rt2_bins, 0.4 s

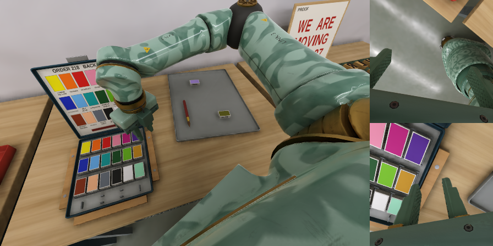R 429 -102 68, -1 0 -100, 25 -97 0, 32. L 324 404 193, 0 0 -100, 0 -100 0, 110. Base. Head -39 53. Camera 164 -46 432, 47 -38 -80, -63 -78 0

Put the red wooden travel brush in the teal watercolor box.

0 125 82 128 127 129 71 181 128 128 128 128 128 128 0 128 128 128 128 128
